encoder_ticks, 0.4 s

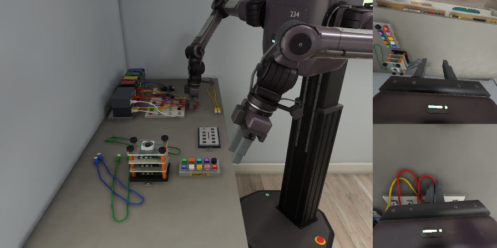R joints 80 99 -123 117 -42 -21 123, 282 -438 16, 13 -6 -99, 41 91 0, 3. L joints 93 65 -89 100 -72 -1 97, 555 293 249, 34 -17 -93, 47 88 1, 40. Torso joints 782. Base. Camera 922 760 640, -40 -79 -47, -88 47 -3
2962,3172,646,3377,1566,1809,3449,3,3111,2793,1039,3188,1228,2038,3149,40,782,0,0,2048

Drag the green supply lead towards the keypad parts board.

2973,3233,699,3419,1496,1818,3434,0,3111,2793,1039,3189,1228,2038,3150,40,782,0,0,2048
